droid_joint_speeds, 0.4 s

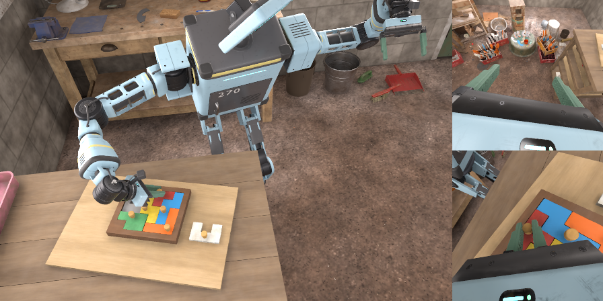R joints 104 79 -88 86 -46 90 -106, 411 -418 56, -23 70 -68, 95 31 -1, 18. L joints 7 78 77 115 -79 93 -6, 386 496 370, 75 -23 -62, -39 -91 -13, 110. Torso joints 394. Base. Camera 1222 -361 1078, -66 16 -74, 31 95 -6

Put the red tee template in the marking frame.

[0.00, 0.00, 0.00, 0.00, 0.00, 0.00, 0.00, 0.70, 0.00, 0.00, 0.00, 0.00, 0.00, 0.00, 0.00, 0.00, 0.000, 0.000, 0.000, 0.000]
